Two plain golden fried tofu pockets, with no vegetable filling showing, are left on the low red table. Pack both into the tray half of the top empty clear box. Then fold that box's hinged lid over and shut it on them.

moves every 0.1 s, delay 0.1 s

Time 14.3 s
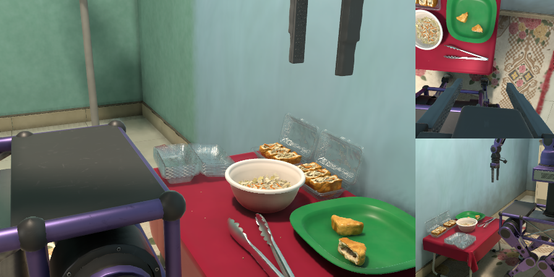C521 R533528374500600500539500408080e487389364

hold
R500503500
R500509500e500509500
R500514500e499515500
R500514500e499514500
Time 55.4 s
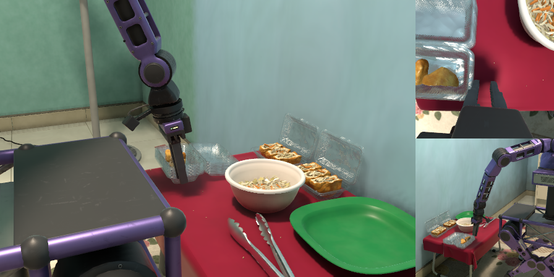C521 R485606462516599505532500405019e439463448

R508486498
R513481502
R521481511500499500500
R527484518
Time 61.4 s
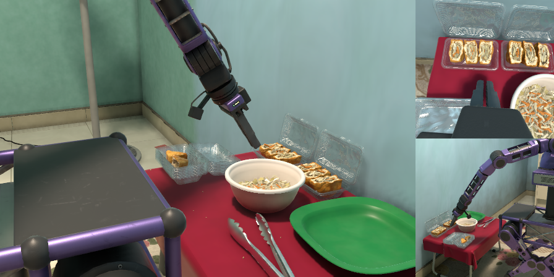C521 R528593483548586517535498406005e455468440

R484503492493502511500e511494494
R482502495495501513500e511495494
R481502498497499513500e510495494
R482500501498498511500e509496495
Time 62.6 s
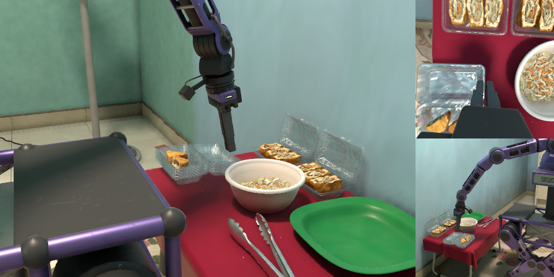C521 R513594480517598505536498407005e464464435

R500501499
hold
hold
hold
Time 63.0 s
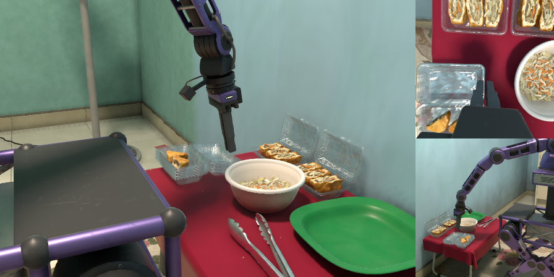C521 R513595480517599505536498407005e464464435

hold
hold
hold
hold
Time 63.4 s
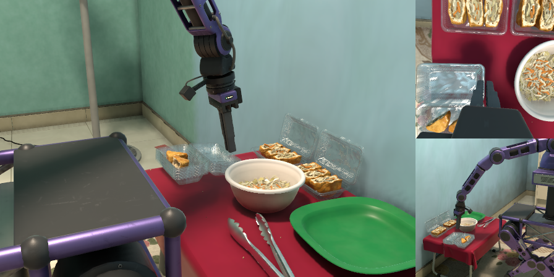C521 R513595480517599505536498407005e464464435

hold
hold
hold
hold
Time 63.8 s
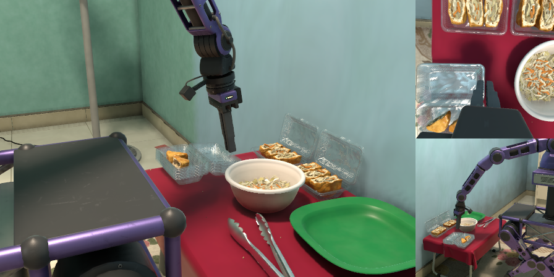C521 R513595480517599505536498407005e464464435

hold
hold
hold
hold
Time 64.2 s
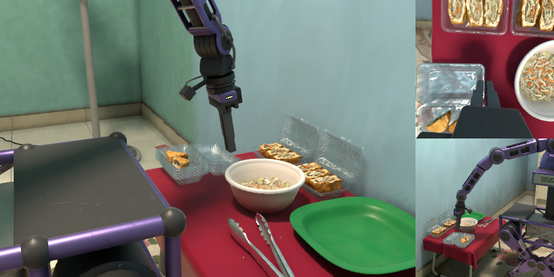C521 R513595480517599505536498407005e464464435

hold
hold
hold
hold
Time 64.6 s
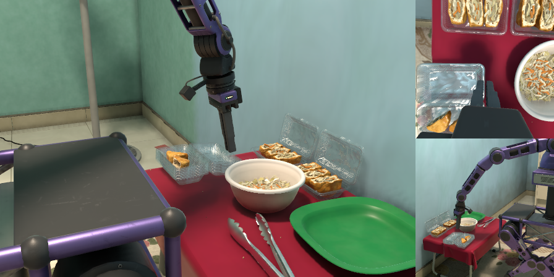C521 R513595480517599505536498407005e464464435

hold
hold
hold
hold
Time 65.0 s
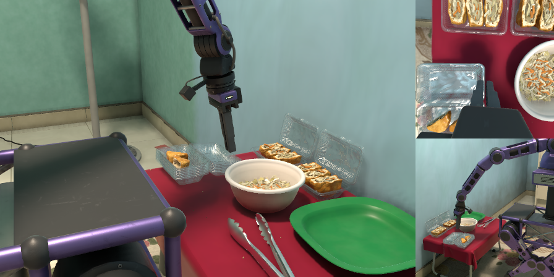C521 R513595480517599505536498407005e464464435

hold
hold
hold
hold
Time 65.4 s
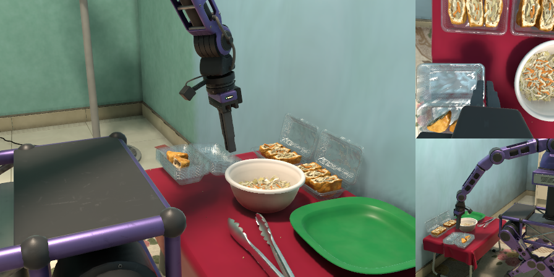C521 R513595480517599505536498407005e464464435

hold
hold
hold
hold
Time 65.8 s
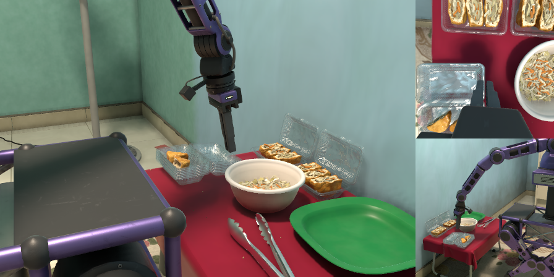C521 R513595480517599505536498407005e464464435

hold
hold
hold
hold
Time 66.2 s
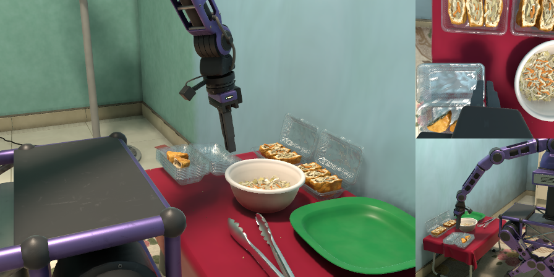C521 R513595480517599505536498407005e464464435

hold
hold
hold
hold
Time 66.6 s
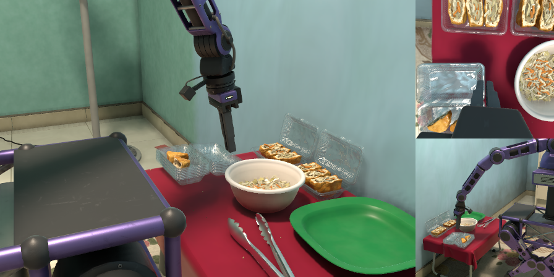C521 R513595480517599505536498407005e464464435

hold
hold
hold
hold
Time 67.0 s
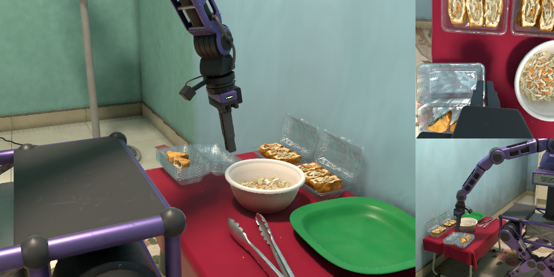C521 R513595480517599505536498407005e464464435

hold
hold
hold
hold
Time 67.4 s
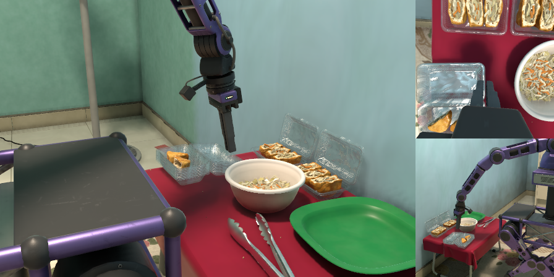C521 R513595480517599505536498407005e464464435

hold
hold
hold
hold
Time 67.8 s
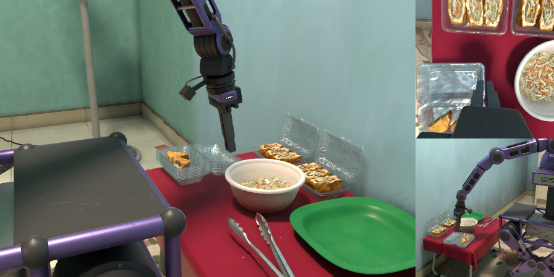C521 R513595480517599505536498407005e464464435

hold
hold
hold
hold
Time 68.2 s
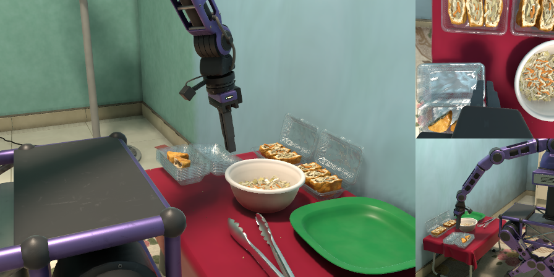C521 R513595480517599505536498407005e464464435

hold
hold
hold
hold
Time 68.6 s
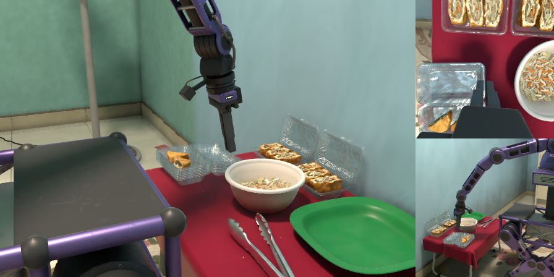C521 R513595480517599505536498407005e464464435

hold
hold
hold
hold
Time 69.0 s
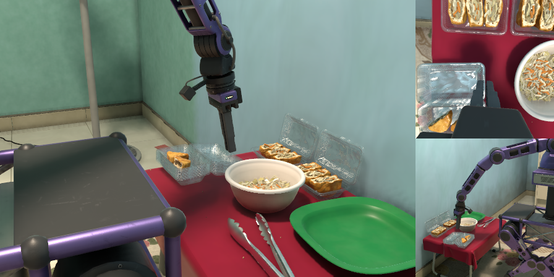C521 R513595480517599505536498407005e464464435

hold
hold
hold
hold
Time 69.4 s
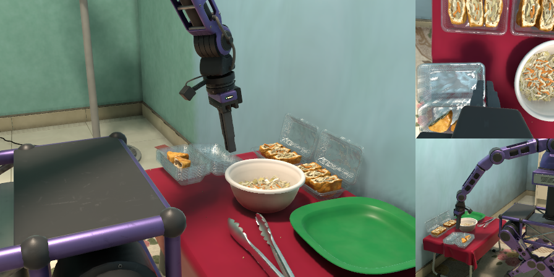C521 R513595480517599505536498407005e464464435

hold
hold
hold
hold
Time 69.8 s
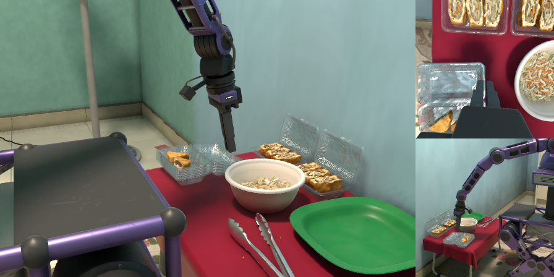C521 R513595480517599505536498407005e464464435

hold
R501500501500499500507
R502503502500497499500
R503507502500496499512
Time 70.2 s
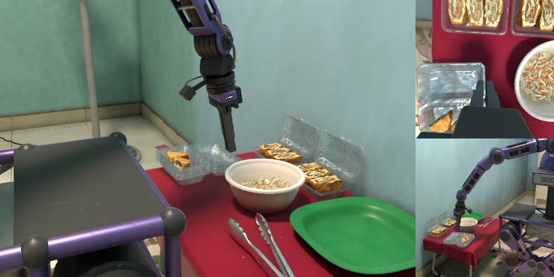C521 R514595480517598505537498407012e464465435

R505511504501493499500
R507514505501492499500
R506515504501495499500
R504514502500498499500
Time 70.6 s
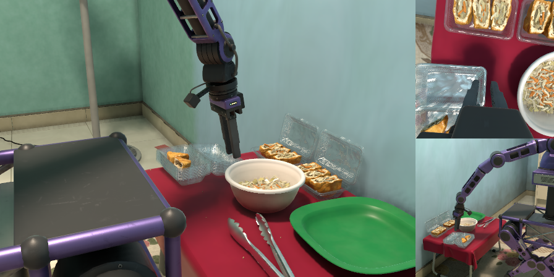C521 R516600482518598507546498411021e464475431

R502510501
R501507501500500500497
R501503500501500500497
hold
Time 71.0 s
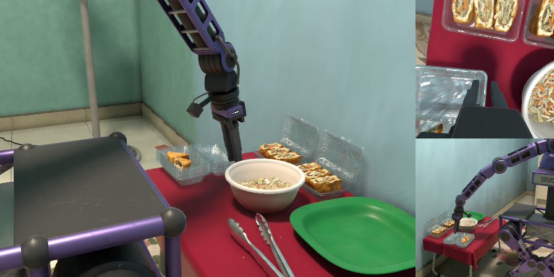C521 R517604482518598507546498411018e463481429

hold
R500501500
R500501500500500500489
hold
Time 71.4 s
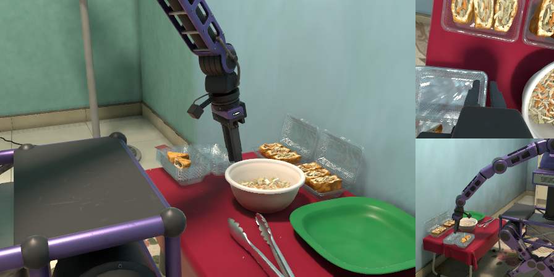C521 R517604482518598508547498411013e464480429

hold
hold
hold
hold
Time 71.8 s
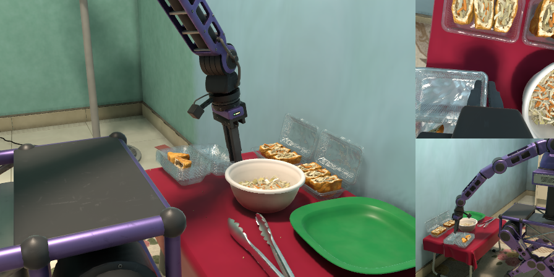C521 R517604482518598509546499411012e464480429

hold
hold
hold
hold
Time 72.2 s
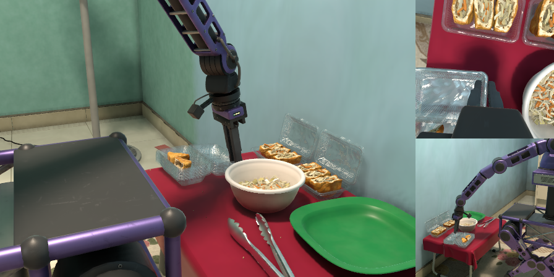C521 R517604482518598509546499411012e464480429

hold
R499499500500499497500
R499497500503499495500
R500495500509500495500
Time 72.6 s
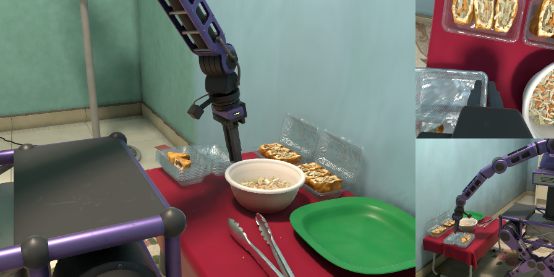C521 R516603482520597510547500412011e464476431

R501495499516501496500
R501494499520500496500
R501493500522499496500
R501491501522498496500
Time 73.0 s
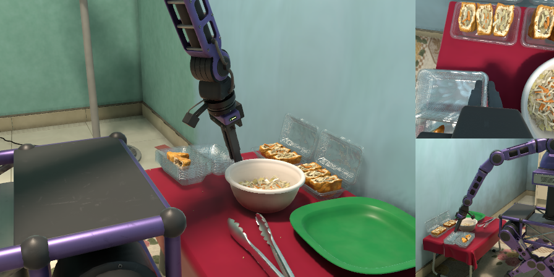C521 R517602482525592530547515413009e471467428

R500491500523498495497
R500490500523497493500
R500490500522497493500
R500493500514498495500
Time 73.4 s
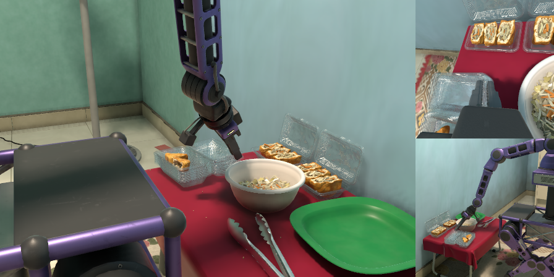C521 R516597482531572562552542426007e488472403

hold
hold
hold
hold
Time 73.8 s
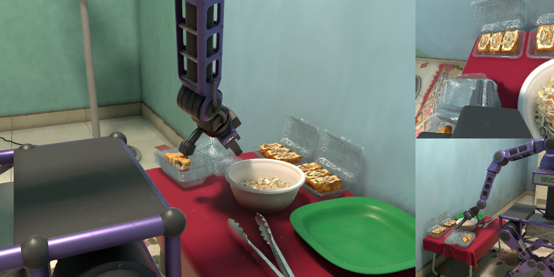C521 R516596482532566568554546430007e489474401

hold
hold
hold
hold
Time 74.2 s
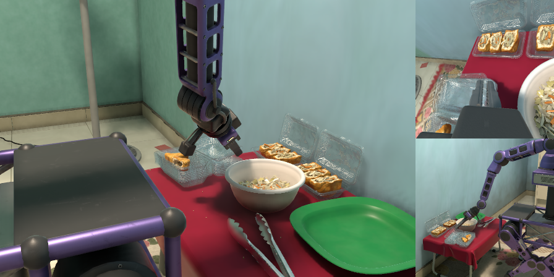C521 R516596482532566568554546430007e489474401

hold
hold
hold
hold
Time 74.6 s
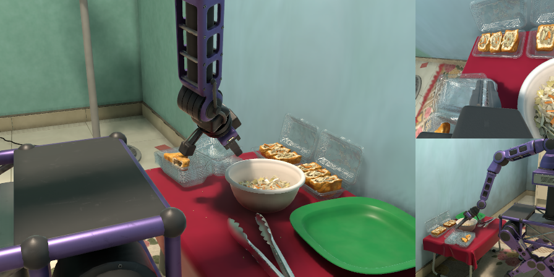C521 R516596482532566568554546430007e489474401

hold
hold
hold
hold
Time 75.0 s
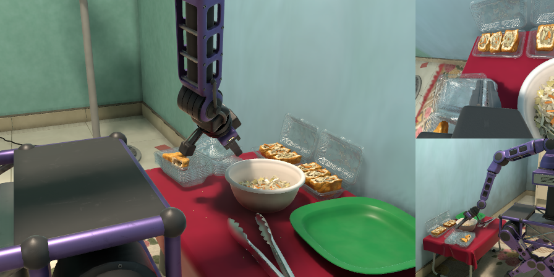C521 R516596482532566568554546430007e489474401

hold
hold
hold
hold
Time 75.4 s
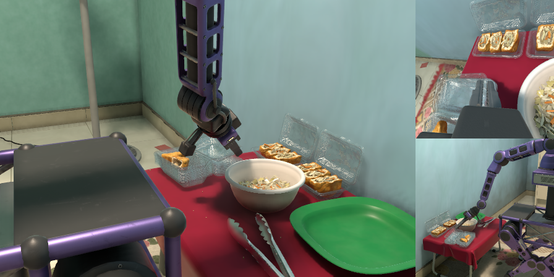C521 R516596482532566568554546430007e489474401

hold
hold
hold
hold
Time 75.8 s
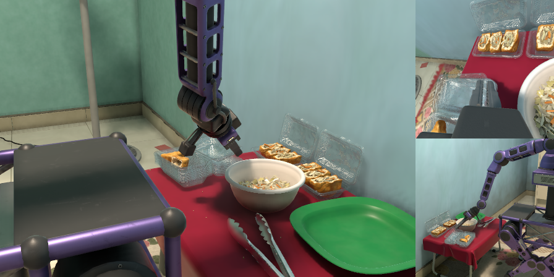C521 R516596482532566568554546430007e489474401

hold
hold
hold
hold
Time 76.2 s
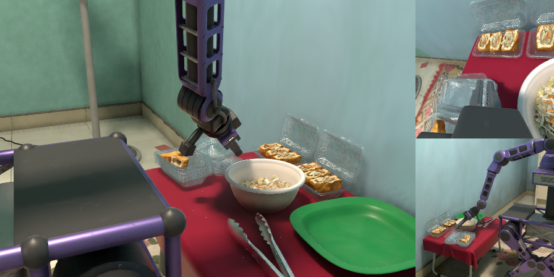C521 R516596482532566568554546430007e489474401

hold
hold
hold
hold
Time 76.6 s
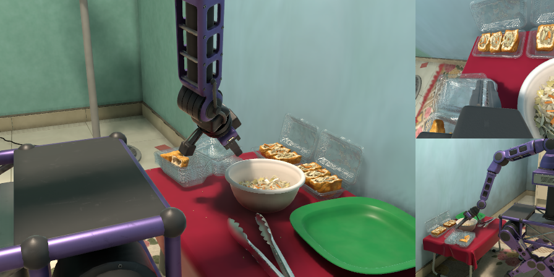C521 R516596482532566568554546430007e489474401

hold
hold
hold
hold
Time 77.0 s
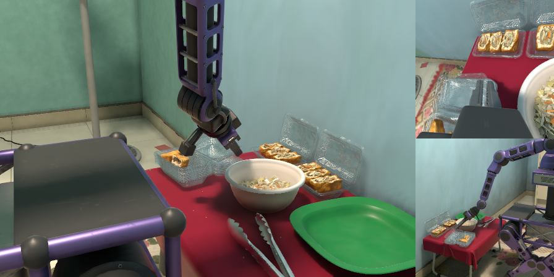C521 R516596482532566568554546430007e489474401

hold
hold
hold
hold
